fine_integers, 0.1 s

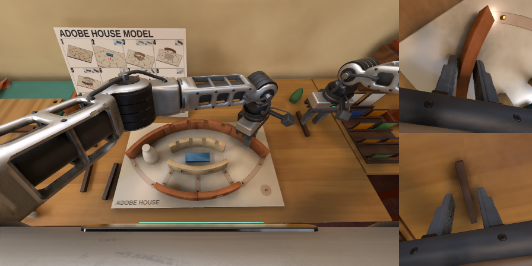R 456 -404 45, 0 0 -100, -1 100 0, 34. L 375 -170 46, -12 -13 -98, -74 67 0, 24. Base. Head 0 58. Camera 109 0 514, 53 0 -85, 0 -100 0
45622,-40426,4517,-164,31372,-48,3359,37451,-17007,4580,12017,-27236,1049,2431,0,0,0,6,10115

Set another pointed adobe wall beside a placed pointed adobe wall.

45620,-40432,4516,-163,31372,-49,3359,37452,-17007,4980,12021,-27231,1047,2431,-11,2,0,5,10110
